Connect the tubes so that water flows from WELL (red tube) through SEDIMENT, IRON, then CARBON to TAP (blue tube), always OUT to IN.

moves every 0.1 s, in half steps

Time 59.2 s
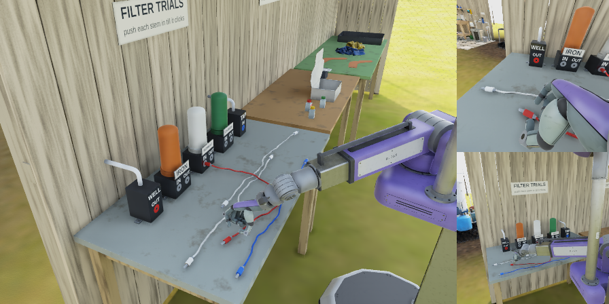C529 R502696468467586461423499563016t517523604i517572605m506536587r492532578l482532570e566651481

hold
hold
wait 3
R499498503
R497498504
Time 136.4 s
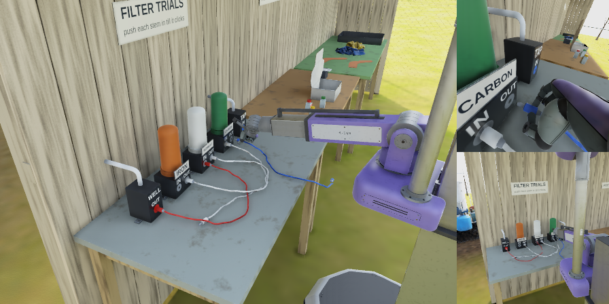C529 R513702638456588518538500592000t518535604i520560604m507532569r492528562l483531555e548655589

Rr500501500l500500502
hold
hold
hold
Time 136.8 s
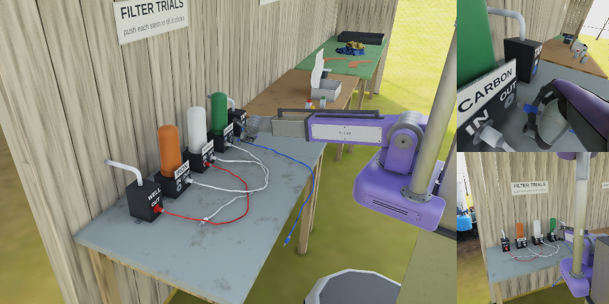C529 R513702638456588518538500592000t518535604i520560604m507532569r492529563l483531556e548655589

hold
hold
hold
hold
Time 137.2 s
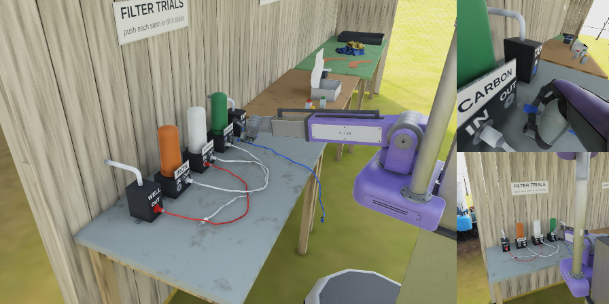C529 R513702638456588518538500592000t518535604i520560604m507532569r492529563l483531556e548655589

hold
hold
hold
hold
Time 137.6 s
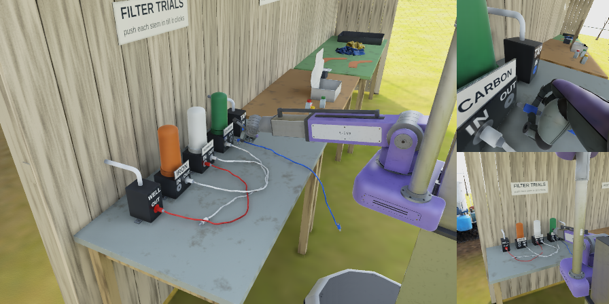C529 R513702638456588518538500592000t518535604i520560604m507532569r492529563l483531556e548655589

hold
hold
hold
hold
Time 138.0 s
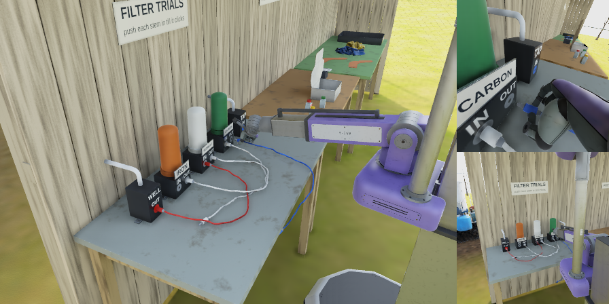C529 R513702638456588518538500592000t518535604i520560604m507532569r492529563l483531556e548655589

hold
hold
hold
hold
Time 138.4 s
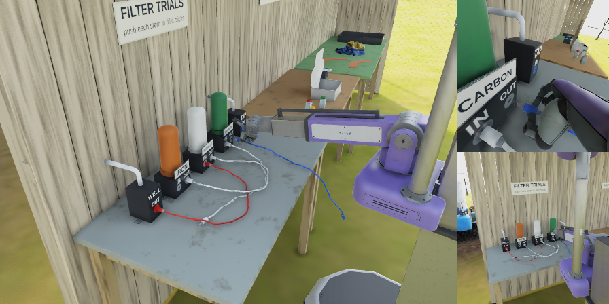C529 R513702638456588518538500592000t518535604i520560604m507532569r492529563l483531556e548655589

hold
hold
Rt503514492l501500501
hold
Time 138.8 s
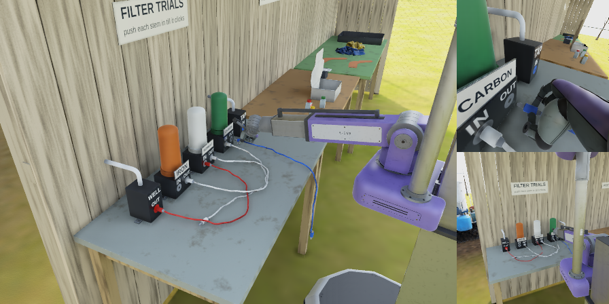C529 R513702638456588518538500592000t518535604i520560604m507532569r492529563l483531556e548655589

hold
hold
hold
hold
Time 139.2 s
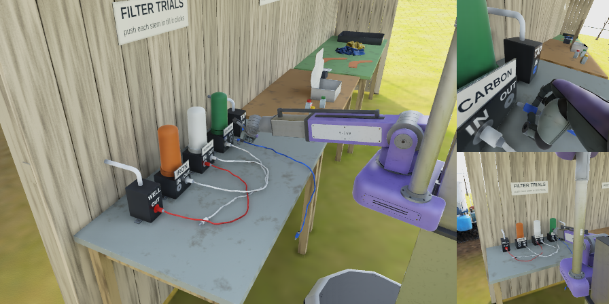C529 R513702638456588518538500592000t519535604i520559604m507532569r492529563l483531556e548655589

hold
hold
hold
hold
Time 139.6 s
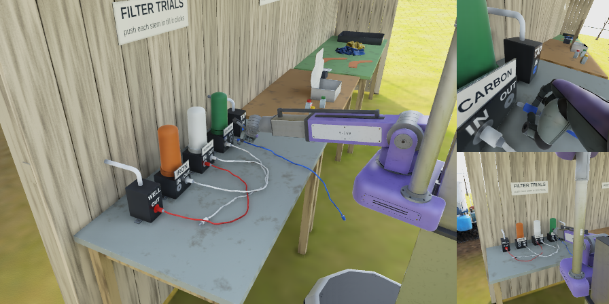C529 R513702638456588518538500592000t519535604i520559604m507532569r492529563l483531556e548655589

hold
hold
hold
hold
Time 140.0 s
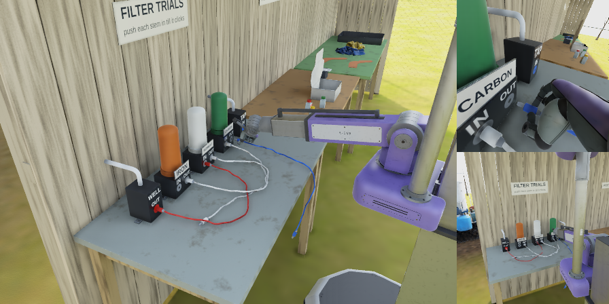C529 R513702638456588518538500592000t519535604i520559604m507532569r492529563l483531556e548655589

hold
R490496503499502498500
R479496506498504496500
R475496508
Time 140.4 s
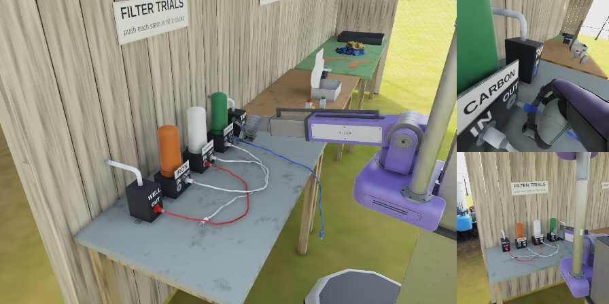C529 R511702638457589518539501592000t519535604i520559604m507532569r492529563l483531556e546654589

R482496509
R488496508
R489498505
R489500505500502500500
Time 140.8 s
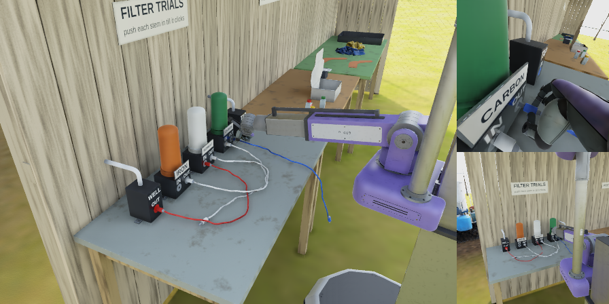C529 R508702640458589518540501592000t519535604i520559604m507532569r492529563l483531556e542654591

R490500503500504500500t502515491i503482487m500500501
R487500505500504500500t503519489i504480485
R482500505500504500500t504522486i505478482
R477502507500504500500t505524484i506476480
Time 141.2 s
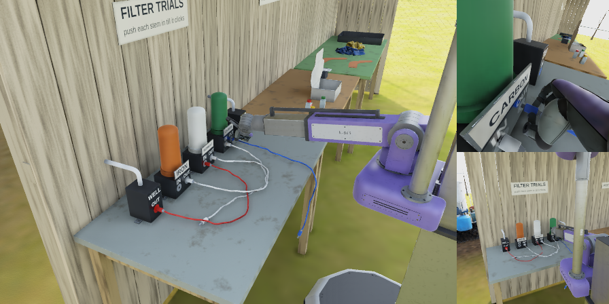C529 R506702640458589519542500591000t518535604i519559603m507532570r492529563l483531556e539654591

R477502507500506500500t505527481i507475477
R472502507500506500500t506529478i508473474
R469502509500504500500t505529477i507473475
R471504508
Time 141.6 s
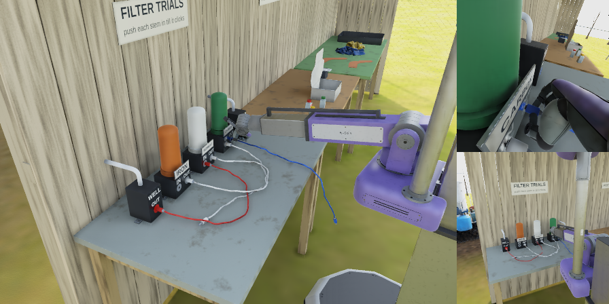C529 R504702641459589521546500589000t515536603i519559603m507532570r492529563l483531556e536655592

hold
hold
hold
hold
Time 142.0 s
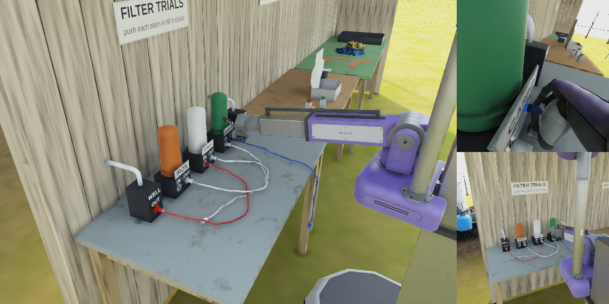C529 R504702641459589521547500588000t513538602i519561603m507532570r492529563l483531556e535655592

hold
hold
hold
hold
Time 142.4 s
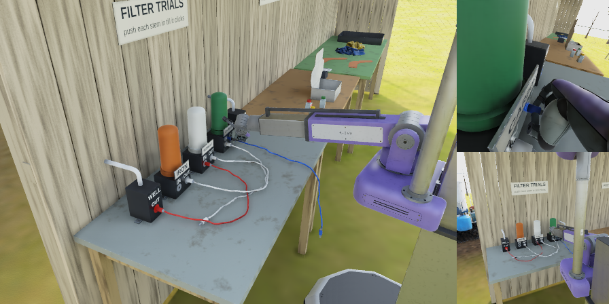C529 R503702641459589521547500588000t513538602i519561603m507532570r492529563l483531556e535655592

hold
hold
hold
hold
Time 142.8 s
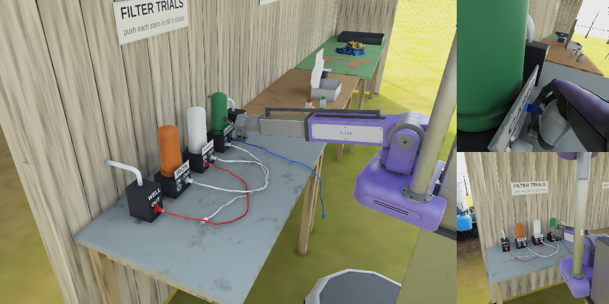C529 R503702641459588521547500588000t513538602i519561603m507532570r492529563l483531556e535655592

hold
hold
hold
hold
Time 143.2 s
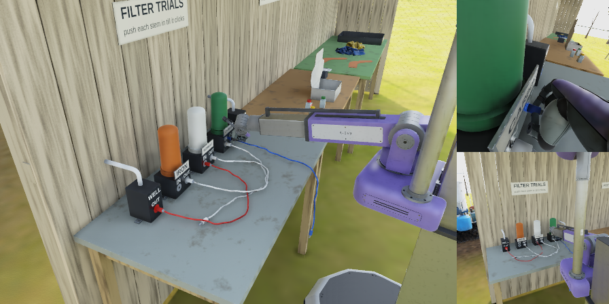C529 R503702641459588521547500588000t513538602i519561603m507532570r492529563l483531556e535655592

hold
hold
hold
hold
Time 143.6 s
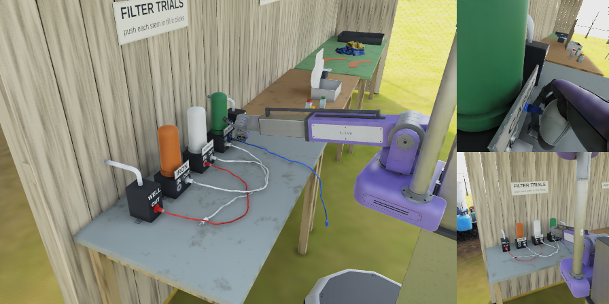C529 R503702641459588521547500588000t513538602i519561603m507532570r492529563l483531556e535655592

hold
R493502504499494498500
R501500502499490498500
R507498501499488498500
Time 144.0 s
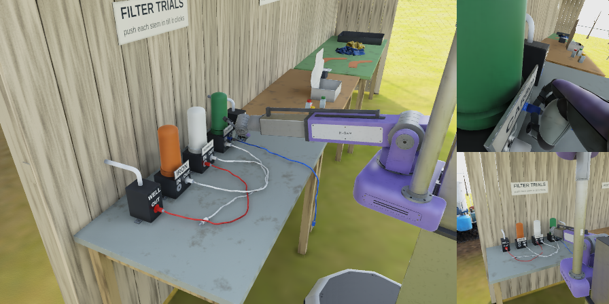C529 R504702641458589520545500589000t514538603i519561603m507532570r492529563l483531556e536655592

R512496501499488498500
R512496501
hold
hold
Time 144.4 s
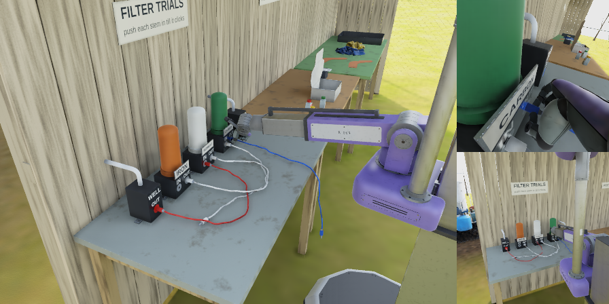C529 R504702641458589518540500592000t516537603i519561603m507532570r492529563l483531556e539654592

hold
hold
hold
hold
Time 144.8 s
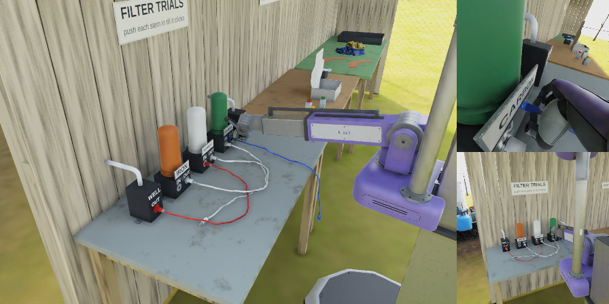C529 R505702641458589518540500592000t516537603i519561603m507532570r492529563l483531556e539654592

hold
hold
hold
hold
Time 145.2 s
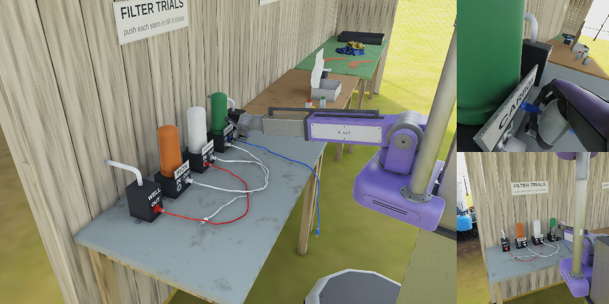C529 R505702641458589518540500592000t516537603i519561603m507532570r492529563l483531556e539654592

hold
hold
hold
hold
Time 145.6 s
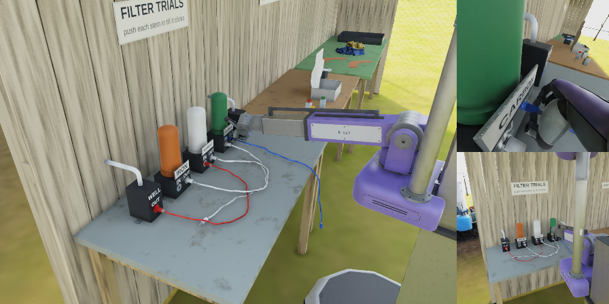C529 R505702641458589518540500592000t516537603i519561603m507532570r492529563l483531556e539654592

hold
hold
hold
hold
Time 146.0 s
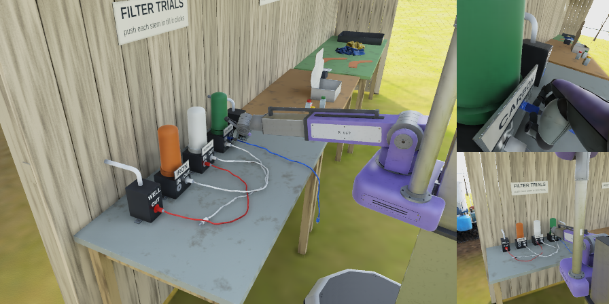C529 R505702641458589518540500592000t516537603i519561603m507532570r492529563l483531556e539654592

hold
hold
Rt505526477
hold
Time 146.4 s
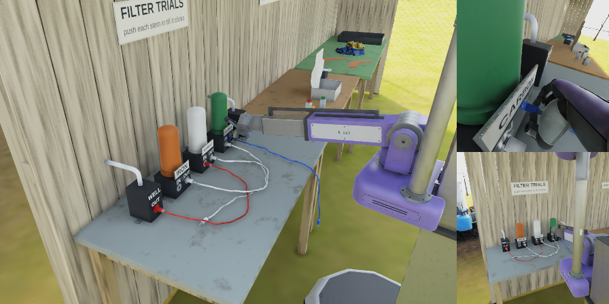C529 R505702641458589518540500592000t516537603i519561603m507532570r492529563l483531556e539654592

hold
hold
hold
hold
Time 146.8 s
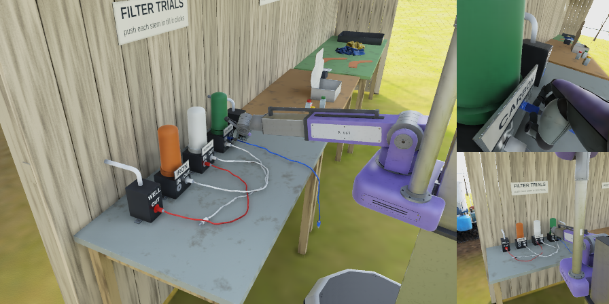C529 R505702641458589518540500592000t516537603i519561603m507532570r492529563l483531556e539654592

hold
hold
hold
hold
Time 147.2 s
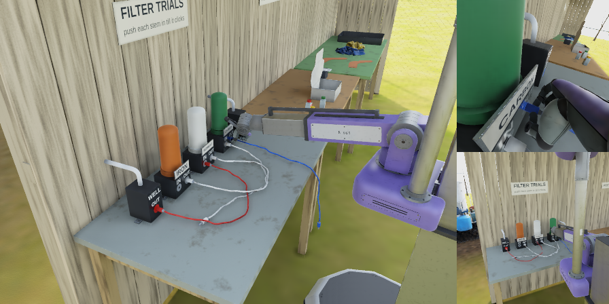C529 R505702641458589518540500592000t516537603i519561603m507532570r492529563l483531556e539654592

hold
hold
hold
hold
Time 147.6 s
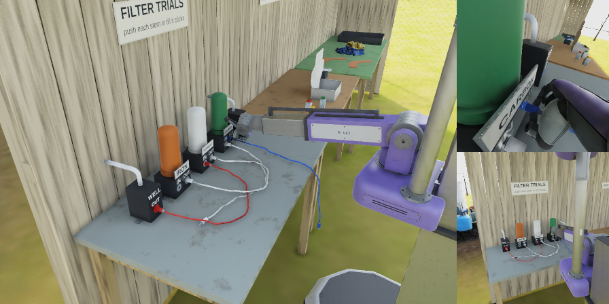C529 R505702641458589518540500592000t516537603i519561603m507532570r492529563l483531556e539654592

hold
hold
hold
Rt504526477
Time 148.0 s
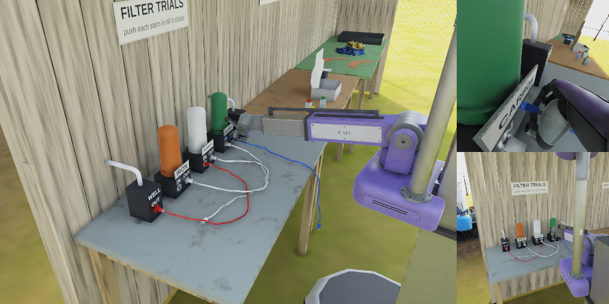C529 R505702641458589518540500592000t516537603i519561603m507532570r492529563l483531556e539654592

hold
hold
hold
hold
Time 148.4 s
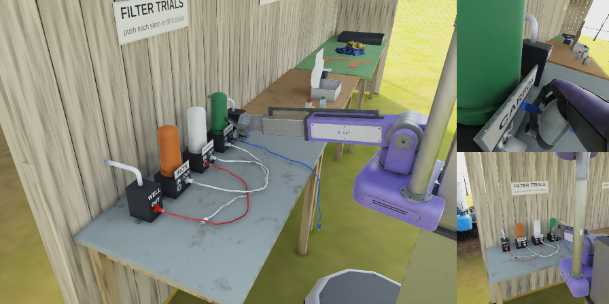C529 R504702641458589518540500592000t515538603i519561603m507532570r492529563l483531556e539654592

hold
hold
R503498501
hold
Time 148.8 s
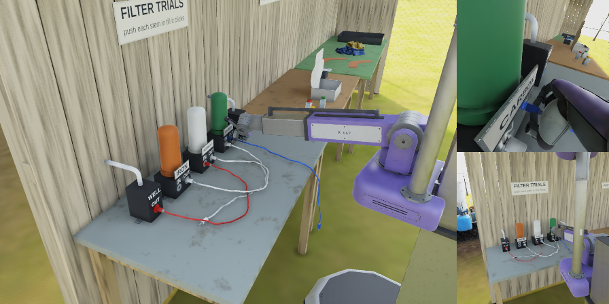C529 R504702641458589518540500592000t515538603i519561603m507532570r492529563l483531556e539654592

hold
hold
R503498501
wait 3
Rt504526478i506472476
Rt502514491i503484491
Rt501500500i499500500r500500501l500500501
